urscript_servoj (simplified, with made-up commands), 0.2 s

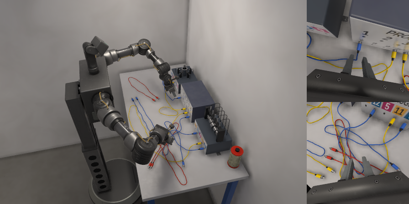R joints 91 70 -119 127 -36 -19 -89, 443 -321 108, 37 34 -87, 68 -73 0, 26. L joints 93 17 -119 87 -54 -15 -23, 634 153 93, 37 -2 -93, -4 -100 0, 26. Torso joints 942. Base. Camera 145 -1315 1413, 15 72 -67, 97 -24 -4
right: servoj([1.5844, 1.2130, -2.0700, 2.2150, -0.6205, -0.3402, -1.5490])
right: rq_move(195)
left: servoj([1.6303, 0.2983, -2.0763, 1.5171, -0.9396, -0.2676, -0.3986])
left: rq_move(195)
set_torso([0.942])
set_base([0.000, 0.000, 0.0000])

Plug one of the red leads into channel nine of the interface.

right: servoj([1.5753, 1.2091, -2.0661, 2.1948, -0.6267, -0.2389, -1.7061])
left: servoj([1.6296, 0.2975, -2.0768, 1.5158, -0.9394, -0.2668, -0.3993])
set_base([0.000, 0.000, -0.0002])
